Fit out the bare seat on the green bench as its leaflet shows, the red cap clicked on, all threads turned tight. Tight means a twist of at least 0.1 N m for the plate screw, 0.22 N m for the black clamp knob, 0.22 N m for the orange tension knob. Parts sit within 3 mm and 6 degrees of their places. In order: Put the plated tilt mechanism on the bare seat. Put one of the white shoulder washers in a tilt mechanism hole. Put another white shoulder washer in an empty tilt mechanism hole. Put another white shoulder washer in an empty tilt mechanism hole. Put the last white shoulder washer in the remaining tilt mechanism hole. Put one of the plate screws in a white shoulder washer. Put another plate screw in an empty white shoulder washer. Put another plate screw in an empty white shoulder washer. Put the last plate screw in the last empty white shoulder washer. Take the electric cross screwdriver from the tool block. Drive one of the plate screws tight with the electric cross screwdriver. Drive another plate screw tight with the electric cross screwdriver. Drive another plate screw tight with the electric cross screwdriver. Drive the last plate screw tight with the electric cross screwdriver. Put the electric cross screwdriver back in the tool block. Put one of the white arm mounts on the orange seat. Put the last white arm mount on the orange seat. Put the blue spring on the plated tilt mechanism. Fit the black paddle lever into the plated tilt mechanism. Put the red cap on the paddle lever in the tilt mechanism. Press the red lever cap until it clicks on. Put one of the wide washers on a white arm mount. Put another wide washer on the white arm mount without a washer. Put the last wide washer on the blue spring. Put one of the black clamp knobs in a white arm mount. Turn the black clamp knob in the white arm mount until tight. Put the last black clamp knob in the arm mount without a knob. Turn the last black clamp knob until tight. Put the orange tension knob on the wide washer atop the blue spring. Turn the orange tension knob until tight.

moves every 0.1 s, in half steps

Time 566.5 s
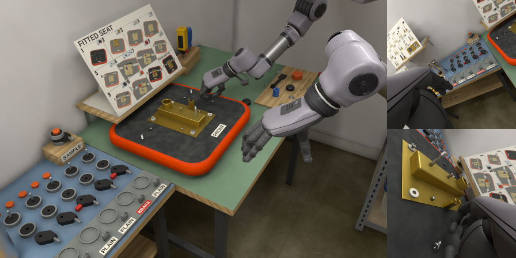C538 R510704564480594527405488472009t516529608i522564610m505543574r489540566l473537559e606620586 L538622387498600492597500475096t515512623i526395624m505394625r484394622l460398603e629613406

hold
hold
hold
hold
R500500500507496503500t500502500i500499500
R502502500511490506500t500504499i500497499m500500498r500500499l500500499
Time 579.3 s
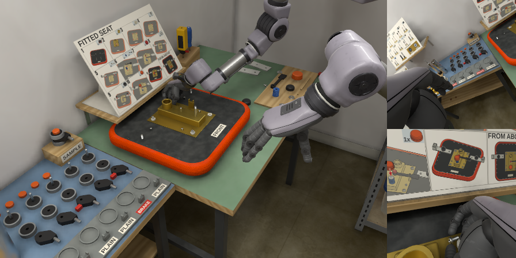C538 R466708559459587471458511590006t515532608i522562609m505544575r489540566l473537559e568631569 L538622387498600492597500475096t515512623i526395624m505394625r484394622l460398603e629613406

hold
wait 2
Rt501503501i500497500
Rt500504500i499495500
hold
Rt500503500i500495500
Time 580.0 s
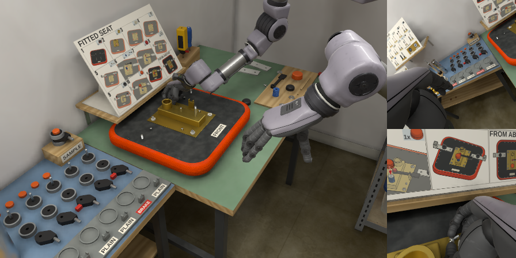C538 R466709559459587471458511590001t516535608i522557610m505544575r489540566l473537559e568631568 L538622387498600492597500475096t515512623i526395624m505394625r484394622l460398603e629613406

Ri500495500
Rt500498501i500499500
Rt500501500i500498499m500500498r500500498
Ri500498499m500500497r500500497l500501499
R500502500i500498499m500500497l500501498
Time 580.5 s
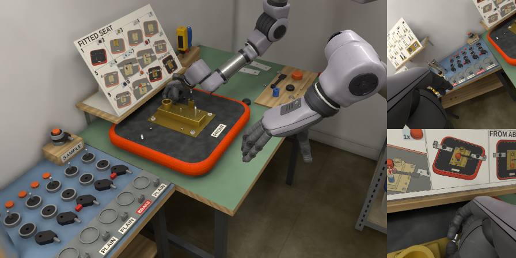C538 R466709559459587471459511590000t516536608i521553609m505544572r489540564l473538559e568631568 L538622387498600492597500475096t515512623i526395624m505394625r484394622l460398603e629613406

Rm500500498r500500498
hold
Rm500500499l500500499
hold
hold
R500500500
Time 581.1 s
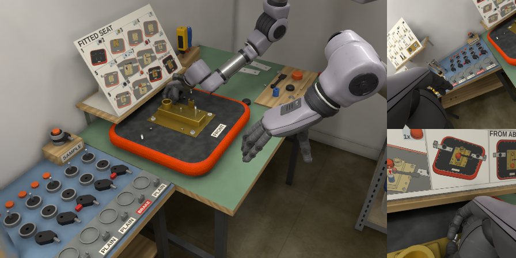C538 R466709559459587471459511590000t516536608i521553609m505544570r489540563l473538557e568631568 L538622387498600492597500475096t515512623i526395624m505394625r484394622l460398603e629613406

R500498500
Rt500501500
R502496500i500499500
R502494500
R504494497
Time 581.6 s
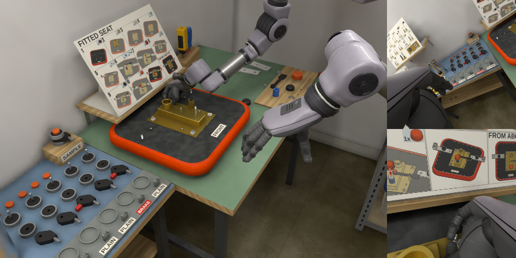C538 R466708559459587471459511590000t516536608i521553609m505544570r489540563l473538557e568631569 L538622387498600492597500475096t515512623i526395624m505394625r484394622l460398603e629613406

R504494497t500501500
R506494497
R506494497
R506496497i500498500
hold
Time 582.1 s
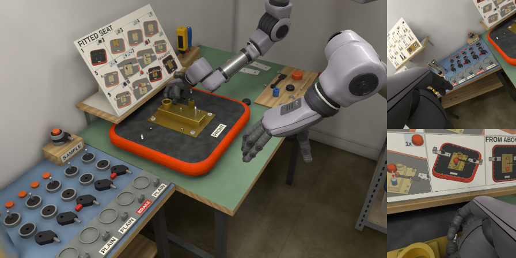C538 R468707558459587471459511590000t516536608i521553609m505544570r489540563l473538557e570631569 L538622387498600492597500475096t515512623i526395624m505394625r484394622l460398603e629613406

Rt500502500i500498499
hold
hold
R502490500
R508478501500498500500
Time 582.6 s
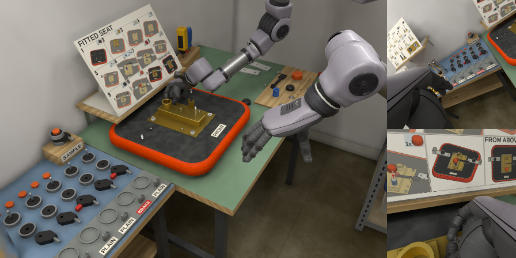C538 R468706558459587471459511590000t515537609i521552609m505544570r489540563l473538557e571631569 L538622387498600492597500475096t515512623i526395624m505394625r484394622l460398603e629613406

R519470505
R532466507
R544466509500498500500
R552470507
R556472509500498500500
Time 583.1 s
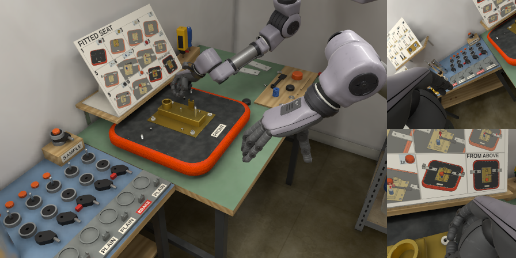C538 R477697560460587470457511590000t515537609i521552609m505544570r489540563l473538557e582630574 L538622387498600492597500475096t515512623i526395624m505394625r484394622l460398603e629613406

R560476506500498500500
R562484504500498500500
R563490503500498500500
R563496503500496500500
R563500503
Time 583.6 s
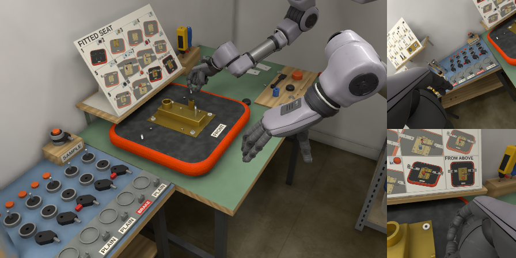C538 R494693561461587470455511589000t515537609i521552609m505544570r489540563l473538557e598625577 L538622387498600492597500475096t515512623i526395624m505394625r484394622l460398603e629613406

R561508502
R561518500498498500500
R555532499
R543542501
R524546500
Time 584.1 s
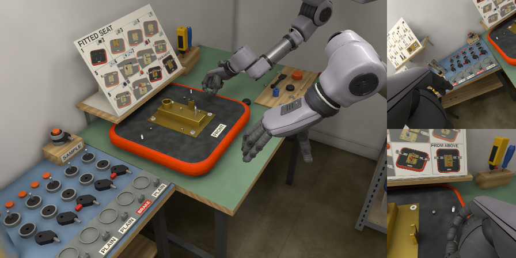C538 R509699561461587469454511588000t515537609i521552609m505544570r489540563l473538557e609621577 L538622387498600492597500475096t515512623i526395624m505394625r484394622l460398603e629613406

R512544500
R502534500
R500528500
R500520500
R500514500
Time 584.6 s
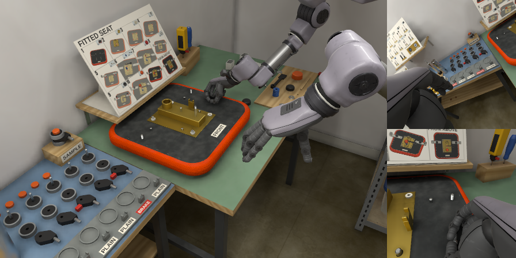C538 R510708561461587469454511588000t515537609i521552609m505544570r489540563l473538557e606623576 L538622387498600492597500475096t515512623i526395624m505394625r484394622l460398603e629613406

R500506500
hold
hold
Ri500499500
Rt501500500i500499500
Rt500499500i500501500
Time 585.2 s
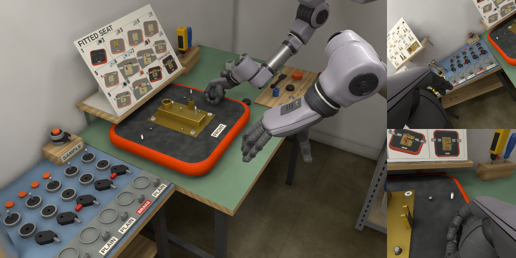C538 R510709561461587469454511588000t515537609i521552610m505544570r489540563l473538557e606623576 L538622387498600492597500475096t515512623i526395624m505394625r484394622l460398603e629613406

hold
Rt500498500i500502500
Rt500498500i500502500
Rt500495500i501507500m500500501r500500501l500500501
Rt500493500i501509500m500500502r500500502l500500502
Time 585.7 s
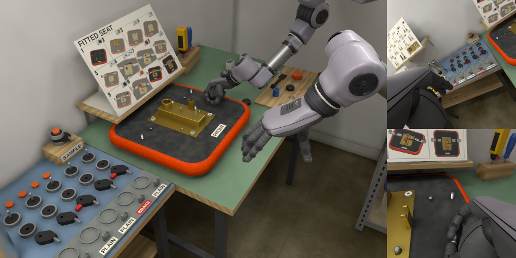C538 R510709561461587469454511588001t515534609i522555609m505544571r489540563l473538557e606623576 L538622387498600492597500475096t515512623i526395624m505394625r484394622l460398603e629613406

Rt500495500i501508500m500500503
Rt500498500r500500502l500499502
Rm500500502
hold
R500496500
R500488500
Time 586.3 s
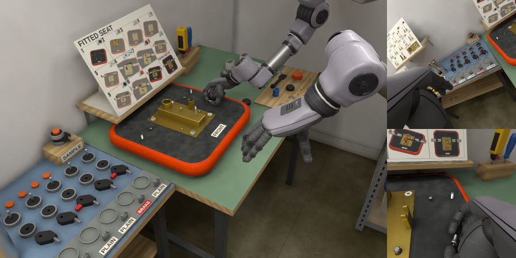C538 R510709561461587469454511588009t515529609i522563609m505544574r489540566l473537559e606623576 L538622387498600492597500475096t515512623i526395624m505394625r484394622l460398603e629613406

R500484500502496498500
R500486500504492497500
R498490502507486495500
R496494503509478492500
R494496503512474490500
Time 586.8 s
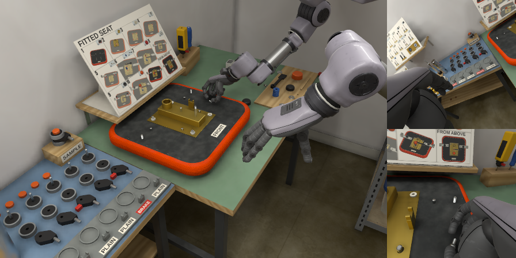C538 R510706561468589469445510583009t515529609i522563609m505544574r489540566l473537559e607622578 L538622387498600492597500475096t515512623i526395624m505394625r484394622l460398603e629613406

R496496503514472489500
R496496501514470489500
R496496503515472491500
R496498503515472493500
R498498500515472493500
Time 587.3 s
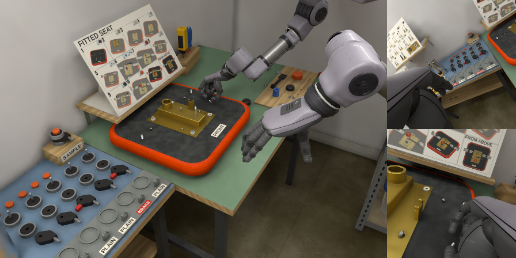C538 R510705562484595475426505567009t515529609i522563609m505544574r489540566l473537559e605622580 L538622387498600492597500475096t515512623i526395624m505394625r484394622l460398603e629613406

R498496500515472493500
R498496500515472493500
R498498500515474495500
R498498500517472495500
R498498500518472497500
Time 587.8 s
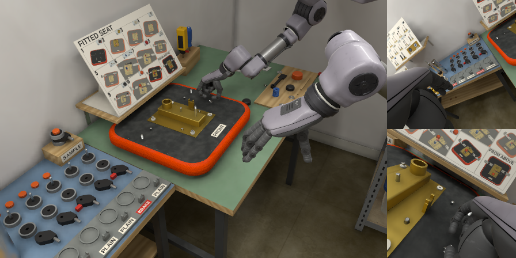C538 R510705562494599487411501546009t515529609i522563609m505544574r489540566l473537559e604622581 L538622387498600492597500475096t515512623i526395624m505394625r484394622l460398603e629613406

R498498500516474497500
R500498500516474499500
R500498500516474499500
R500500502518474499500
R500498500516474501500
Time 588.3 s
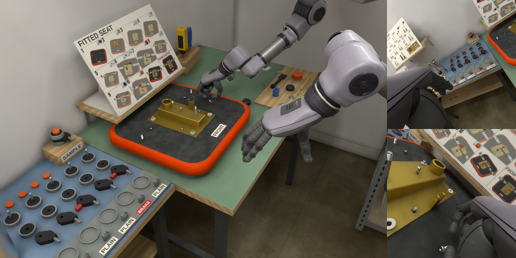C538 R510704563497600502403497523009t515529609i522563609m505544574r489540566l473537559e604622581 L538622387498600492597500475096t515512623i526395624m505394625r484394622l460398603e629613406

R500498500517472503500
R502498502517474503500
R500498502517474503500
R500500500515474504500
R502500500515474505500
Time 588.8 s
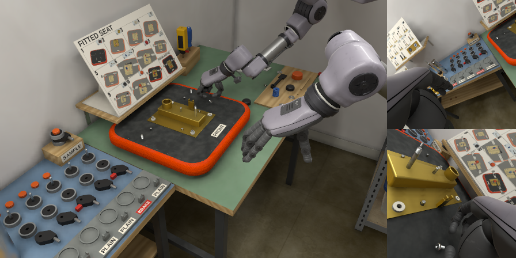C538 R510704564492598516400492497009t515529609i522563609m505544574r489540566l473537559e605621582 L538622387498600492597500475096t515512623i526395624m505394625r484394622l460398603e629613406

R502500502515474505500
R502500502513476506500
R502498502514476508500
R502498502511480506500
R500500500507488505500
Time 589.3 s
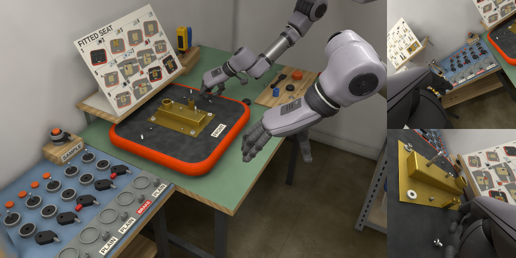C538 R510703564482595526404489474009t515529609i522563609m505544574r489540566l473537559e606620585 L538622387498600492597500475096t515512623i526395624m505394625r484394622l460398603e629613406

R498500500503494504500
R500500500502496502500
hold
hold
hold
hold
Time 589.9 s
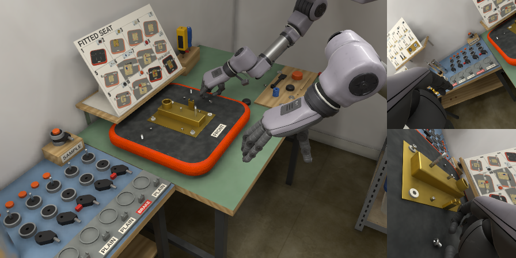C538 R510703564479594527405488471009t515529609i522563609m505544574r489540566l473537559e606620586 L538622387498600492597500475096t515512623i526395624m505394625r484394622l460398603e629613406

R502502500507500505500t500501500
R504504497516500509500t500503499i500499499m500500498r500500499l500501499
R503506495520500513500t500502500i500499500m500500501r500500501l500501500
R503508493525502516500t500501500i500499500m500500499r500499500
R503508493527502518500m500500499r500500499l500500499
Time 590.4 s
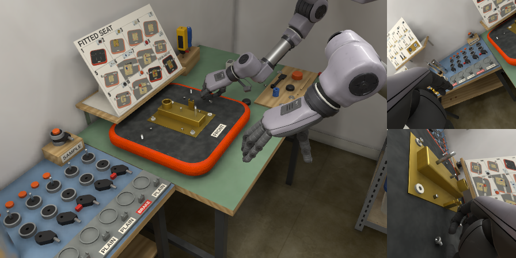C538 R510704564472587541406484469007t515532608i522563609m505543574r489540566l473538559e606621583 L538622387498600492597500475096t515512623i526395624m505394625r484394622l460398603e629613406

R503508493527502518500i500499500m500500497r500500498l500500498
R503508495525504516500t500501500r500501498
R503508495525504516500t500500499m500500502r500500501l500500501
R503508493523502516500t500499500r500500502
R501508496521502515500t500499500
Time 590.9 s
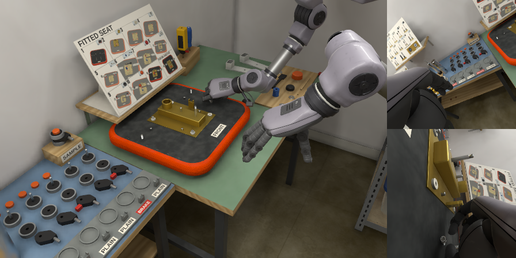C538 R511705563461568561408477467006t516532608i522562609m505543574r489540565l473538559e603624575 L538622387498600491597500475096t515512623i526395624m505394625r484394622l460398603e629613406

R502514498516502509500
R502520500509502505500
R500514500
hold
hold
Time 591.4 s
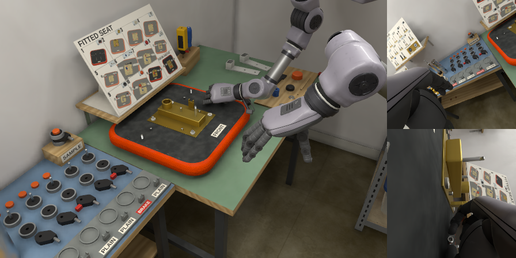C538 R511708563458561567409475466006t514532608i522562609m505544574r489540566l473538559e599626572 L538622387498600492597500475096t515512623i526395624m505394625r484394622l460398603e629613406

Rt502503501i500497501
Rt501504501i499496501
Ri499495500
Rt501504500i499494500
Rt501503500
Rt501499499i500499499
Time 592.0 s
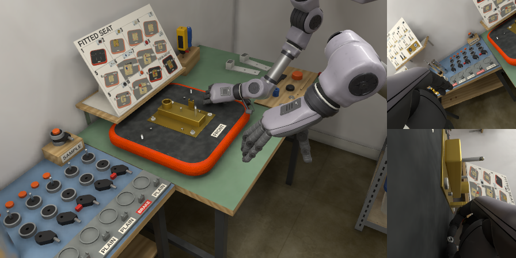C538 R510708563458561567409474466000t515535609i522557610m505544574r489540566l473538559e599626572 L538622387498600492597500475096t515512623i526395624m505394625r484394622l460398603e629613406

Rm500500499r500500499
Rl500500499
Rt501500500i500498500m500500498r500500498
hold
hold
hold
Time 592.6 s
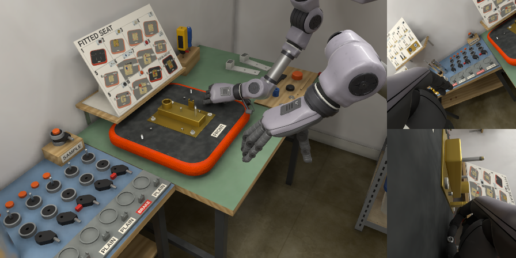C538 R510708563458561567409475466001t515535608i522557610m505544572r489540564l473538558e599626572 L538622387498600492597500475096t515512623i526395624m505394625r484394622l460398603e629613406

R504502501
R504500501
R502500502
R500498502
R500496500
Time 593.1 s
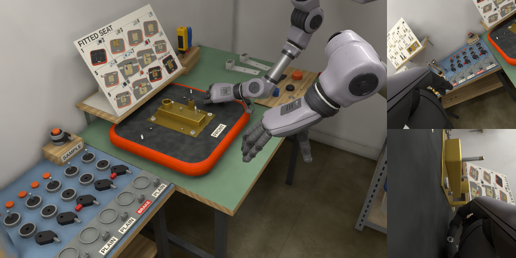C538 R511708563458562567409475467001t516534608i522556610m505544572r489540564l473538558e600626572 L538622387498600492597500475096t515512623i526395624m505394625r484394622l460398603e629613406

R500494500t500501500
R500494500i500499499
hold
hold
hold
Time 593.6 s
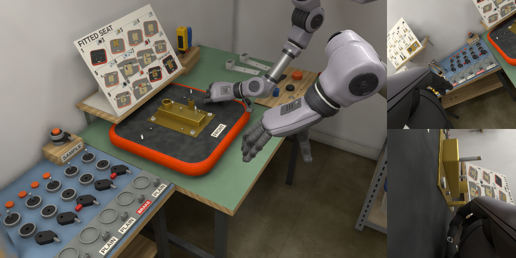C538 R511707563458562567409475467001t516534608i522556609m505544572r489540564l473538558e601626572 L538622387498600492597500475096t515512623i526395624m505394625r484394622l460398603e629613406

R500488500
R498474500498502500500
R494464499493506497500
R486462498489512494500
R480466499486520490500
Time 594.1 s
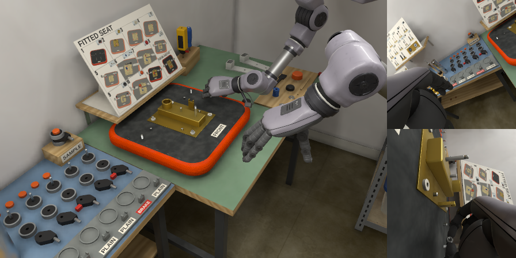C538 R509700563463566566407476472001t516534608i522556609m505544572r489540564l473538558e604624573 L538622387498600492597500475096t515512623i526395624m505394625r484394622l460398603e629613406

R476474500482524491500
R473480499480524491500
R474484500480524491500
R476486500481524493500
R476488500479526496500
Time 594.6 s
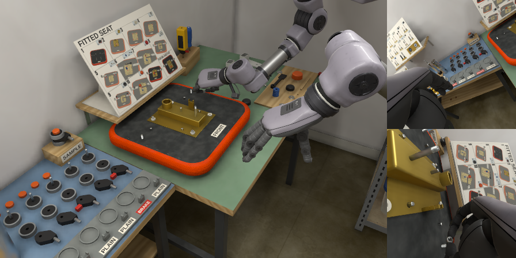C538 R503695563483580558402481497001t516534608i522556609m505544572r489540564l473538558e602626568 L538622387498600492597500475096t515512623i526395624m505394625r484394622l460398603e629613406

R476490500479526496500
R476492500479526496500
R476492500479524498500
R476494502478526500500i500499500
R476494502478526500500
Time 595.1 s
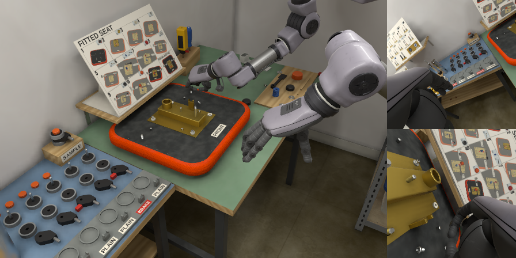C538 R497694563497591542404486524000t516535608i522555609m505544572r489540564l473538558e594628566 L538622387498600492597500475096t515512623i526395624m505394625r484394622l460398603e629613406

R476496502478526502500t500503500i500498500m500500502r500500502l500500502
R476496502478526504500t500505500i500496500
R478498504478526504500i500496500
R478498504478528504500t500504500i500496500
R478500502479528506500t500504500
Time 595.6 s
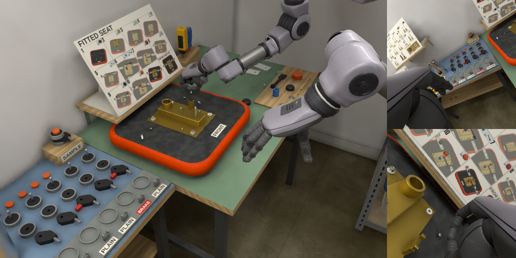C538 R492693563502598522414491550000t516540608i521551609m505544574r489540566l473538560e587630567 L538622387498600492597500475096t515512623i526395624m505394625r484394622l460398603e629613406

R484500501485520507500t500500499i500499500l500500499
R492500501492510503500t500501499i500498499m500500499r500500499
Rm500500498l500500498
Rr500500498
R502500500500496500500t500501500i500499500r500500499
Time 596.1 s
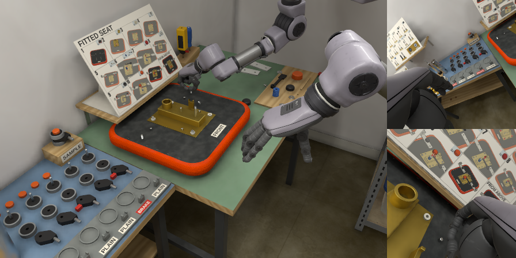C538 R489693563501599515419492558000t515540608i521551610m505544572r489540565l473538558e584630568 L538622387498600492597500475096t515512623i526395624m505394625r484394622l460398603e629613406

R506502501498488500500t500497500i500504500m500500501
R513504504496480501500t500492501i501510500r500500502l500500501
R517506505494470501500t500490500i501512500m500500502
R519506505492464501500
R519506505490462502500l500500501
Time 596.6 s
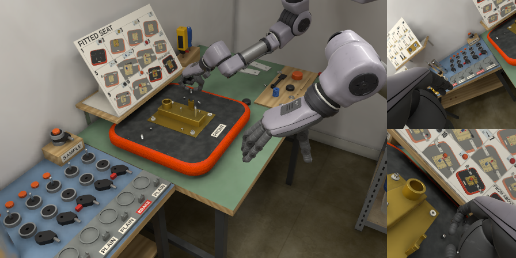C538 R492694563498599511409494540007t515531609i522562610m505544574r489540566l473538559e591628575 L538622387498600492597500475096t515512623i526395624m505394625r484394622l460398603e629613406

R519508505490462502500
R519510505492462499500
R519510505492464499500
R515508504492468499500
R513508504494472499500
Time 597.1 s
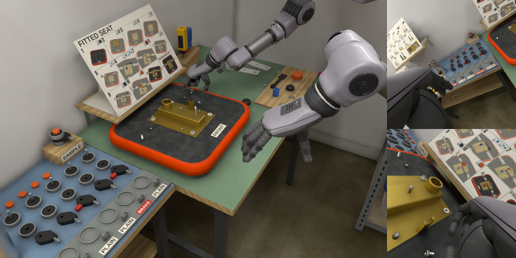C538 R497697564496600502400496508009t515529608i522563610m505544574r489540566l473538560e596623588 L538622387498600492597500475096t515512623i526395624m505394625r484394622l460398603e629613406

R509508503496482499500
R506508501496490499500
R502506502498494498500
hold
R500500500
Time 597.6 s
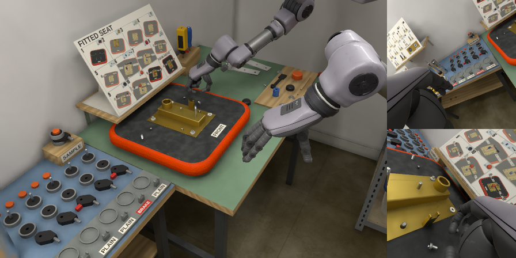C538 R499699564497600499400497497009t515529608i522563610m505544574r489540566l473538560e596621591 L538622387498600492597500475096t515512623i526395624m505394625r484394622l460398603e629613406

hold
hold
hold
R501518496500496500500t501502500i500499500
R501534492500490500500
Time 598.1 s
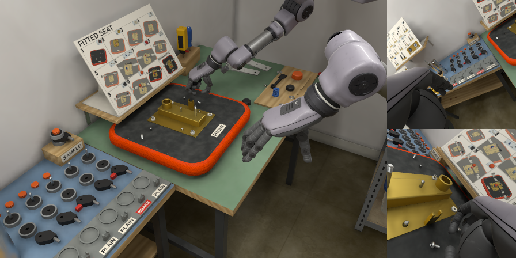C538 R499701564497600499400497495008t515530608i522563610m505544574r489540566l473538560e596622590 L538622387498600492597500475096t515512623i526395624m505394625r484394622l460398603e629613406

R500540490500490500500
R499540492500492502500
R499532496
R502524498498498500500
R500512500
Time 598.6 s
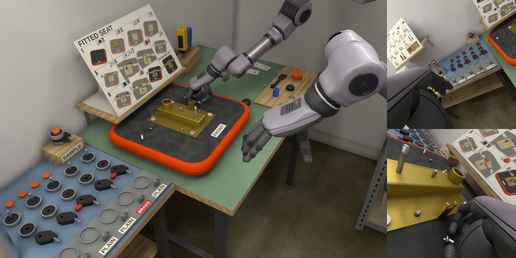C538 R499710562496600498401496490007t516531608i522562610m505544574r489540566l473538560e593624587 L538622387498600492597500475096t515512623i526395624m505394625r484394622l460398603e629613406

R500504500
hold
Rt499500500
Ri500498500
Rt499503501i499495500
Rt500504501i500495500
Ri500495500
Rt500503500i499495500
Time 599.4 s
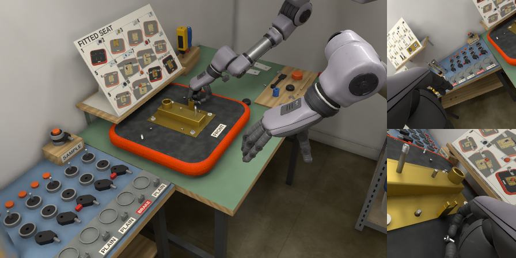C538 R499710562497600498401496490001t516535608i522557610m505544574r489540566l473538560e593624587 L538622387498600492597500475096t515512623i526395624m505394625r484394622l460398603e629613406

Ri500495500
Rt500503500i500495499
Rt500503500
Rt500501500i500499500
Rt500501499i500498498m500500499r500500499l500500499
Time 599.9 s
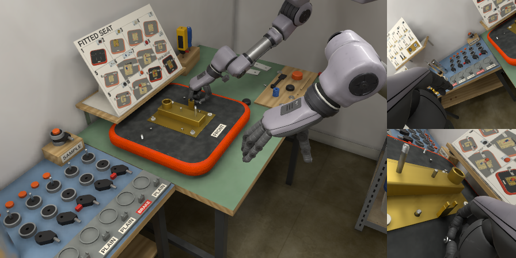C538 R499710562497600498401496490000t515537608i521552610m505544574r489540566l473538560e593624587 L538622387498600492597500475096t515512623i526395624m505394625r484394622l460398603e629613406

Rt501502498i500496497m500500497r500500497l500500497
hold
Rt501503499i500496499m500500497r500500497
Ri500497499m500500497r500500497l500500498
Rt500503499m500500497l500500498
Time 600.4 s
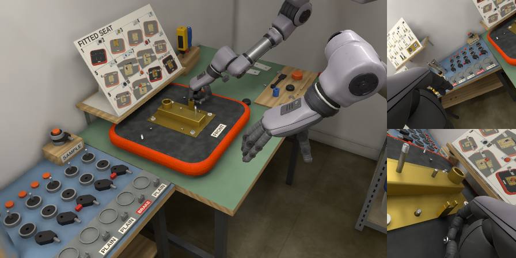C538 R499710562496600498401496490000t516537607i521551609m505544570r489540562l473538556e593624587 L538622387498600492597500475096t515512623i526395624m505394625r484394622l460398603e629613406

R500498500i500497498m500500497r500500497l500500498
R500492500t501504499m500500497l500500498
R500486500
R506480501500498500500m500500497r500501498l500501498
R516476501500496500500
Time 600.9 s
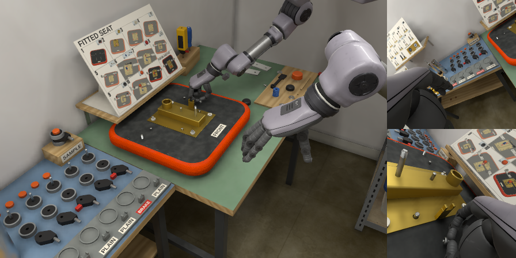C538 R499707562496600498401496490000t515538608i521551609m505544566r489540559l473538553e594623588 L538622387498600492597500475096t515512623i526395624m505394625r484394622l460398603e629613406

R537480504500490500500
R552490505500486500500
R548496506500488500500
R529500503500492500500
R514502502
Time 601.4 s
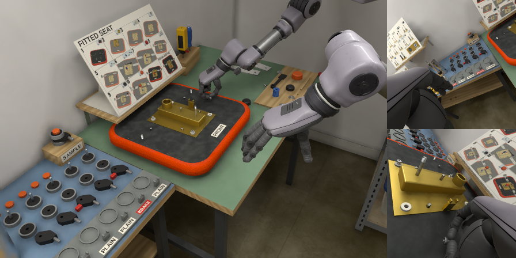C538 R509704563496600498402496480000t515538608i521551609m505544564r488541558l473539552e602619592 L538622387498600492597500475096t515512623i526395624m505394625r484394622l460398603e629613406

R510502500500498500500
hold
hold
hold
R498510500
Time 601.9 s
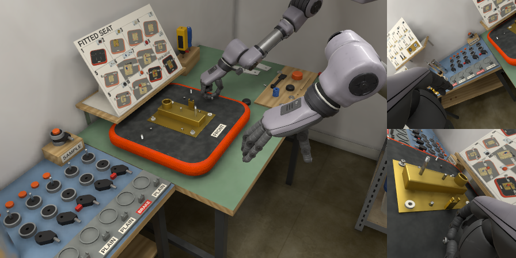C538 R511704563496600498402496480000t515538608i521551609m505544564r488541558l473539552e603618592 L538622387498600492597500475096t515512623i526395624m505394625r484394622l460398603e629613406

R500520500500498498500
R500520498
R500514498
R500512500
R500508500
